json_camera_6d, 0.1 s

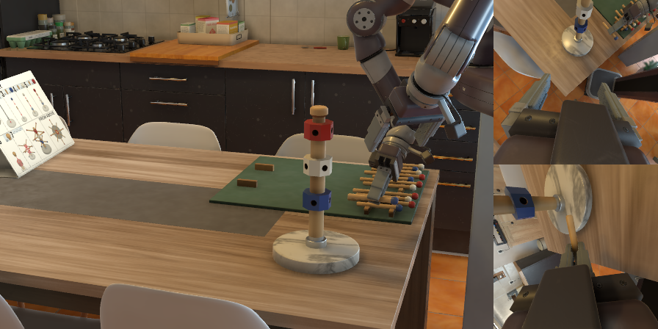R 306 78 1790, -42 84 -33, 25 46 85, 11. L 271 -45 1355, -22 59 78, 94 -10 34, 94. Base. Camera 1445, -1 -96 -29
{"right": {"position": [0.306, 0.078, 1.790], "rotation": [-0.873, -0.275, 0.403, 0.248, 0.461, 0.852], "gripper": 0.011}, "left": {"position": [0.271, -0.045, 1.355], "rotation": [-0.280, -0.801, 0.529, 0.935, -0.104, 0.338], "gripper": 0.094}, "base": [0.000, 0.000, 0.000]}

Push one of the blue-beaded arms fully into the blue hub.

{"right": {"position": [0.293, 0.083, 1.728], "rotation": [-0.868, -0.251, 0.428, 0.199, 0.614, 0.764], "gripper": 0.000}, "left": {"position": [0.271, -0.045, 1.354], "rotation": [-0.279, -0.802, 0.528, 0.936, -0.104, 0.337], "gripper": 0.094}, "base": [0.000, 0.000, 0.000]}
